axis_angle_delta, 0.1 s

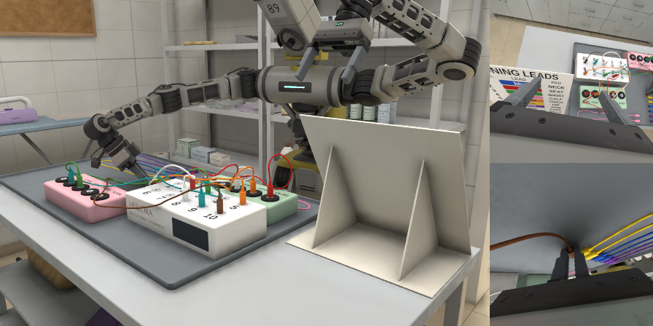R 498 -279 21, -42 43 -80, -71 -70 0, 12. L 503 283 339, 60 -16 -79, -26 -97 0, 110. Base. Camera 1294 659 388, -78 -57 -26, -58 81 -2

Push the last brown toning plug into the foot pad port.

right position: 0.0 0.0 0.1; gripper: 0.0
left position: 0.0 0.0 0.0
base: 0.0 0.0 0.0
